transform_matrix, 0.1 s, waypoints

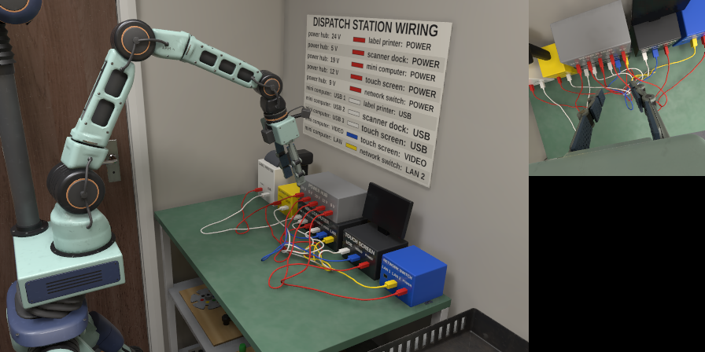R 613 -23 255, 32 0 -95, 0 -100 0, 58. Base. Camera -78 -1112 730, 45 82 -35, 88 -48 1
matrix: 0.949 0.000 0.317 0.613 0.001 -1.000 -0.002 -0.023 0.317 0.002 -0.949 0.255; gripper: 0.058
base: 0.000 0.000 0.000

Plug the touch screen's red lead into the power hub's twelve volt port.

matrix: 0.974 -0.004 0.226 0.540 -0.004 -1.000 -0.002 -0.028 0.226 0.001 -0.974 0.292; gripper: 0.080
base: 0.001 0.000 0.000
